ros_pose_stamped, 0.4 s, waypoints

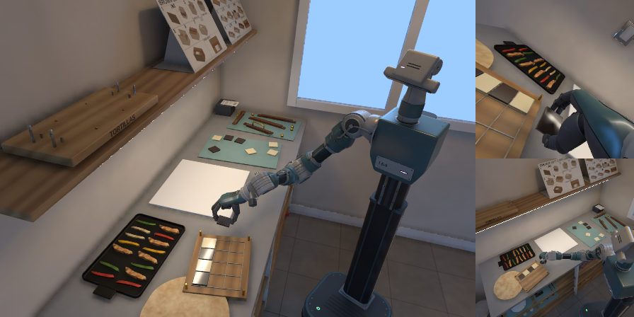R 536 -423 87, 17 -8 -98, 53 -83 16, 47, tips 16 16 125, 24 78 125, 6 78 125, -10 43 56, -22 41 51. Base. Camera 1265 270 1009, -64 -56 -53, -67 74 3
pose: {position: {x: 0.5358, y: -0.4229, z: 0.0865}, orientation: {x: 0.955, y: 0.282, z: 0.069, w: 0.062}}
gripper: {position: 0.0474}
thumb: {thumb_x: 0.0157, thumb_y: 0.0158, thumb_z: 0.1247}
index: {index_x: 0.0240, index_y: 0.0783, index_z: 0.1251}
middle: {middle_x: 0.0064, middle_y: 0.0782, middle_z: 0.1251}
ring: {ring_x: -0.0105, ring_y: 0.0428, ring_z: 0.0560}
little: {little_x: -0.0220, little_y: 0.0414, little_z: 0.0507}
base: {forward: 0.0000, left: 0.0000, turn_left: 0.000}

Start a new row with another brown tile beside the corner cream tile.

pose: {position: {x: 0.5873, y: -0.3789, z: 0.0760}, orientation: {x: 0.946, y: 0.308, z: 0.076, w: 0.066}}
gripper: {position: 0.0328}
thumb: {thumb_x: 0.0161, thumb_y: 0.0289, thumb_z: 0.1223}
index: {index_x: 0.0235, index_y: 0.0718, index_z: 0.1242}
middle: {middle_x: 0.0063, middle_y: 0.0718, middle_z: 0.1238}
ring: {ring_x: -0.0107, ring_y: 0.0431, ring_z: 0.0559}
little: {little_x: -0.0212, little_y: 0.0405, little_z: 0.0512}
